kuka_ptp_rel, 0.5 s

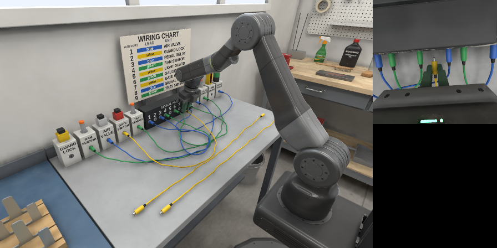R joints 3 49 67 1 49 -4, 707 -96 50, 26 0 -97, 0 -100 0, 11. Torso joints 420. Base. Camera 16 627 556, 59 -63 -51, -72 -69 1

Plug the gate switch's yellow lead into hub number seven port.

PTP_REL {A1 -0.04, A2 0.56, A3 -0.89, A4 -0.02, A5 0.35, A6 0.06}
GRIP(0.3)
